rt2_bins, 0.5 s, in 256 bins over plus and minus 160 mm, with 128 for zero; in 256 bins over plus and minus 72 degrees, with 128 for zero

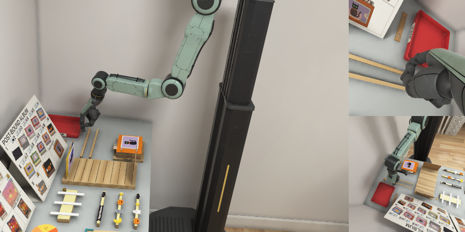R 507 -118 89, -43 1 -90, 84 -36 -41, 0, tips 42 93 113, 37 131 145, 7 48 77, -13 45 71. Base. Camera 316 1598 1071, -9 -88 -46, -99 4 12

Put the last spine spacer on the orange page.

0 211 133 97 127 88 159 255 128 128 128 128 128 128 128 128 128 128 128 128 128 128 128
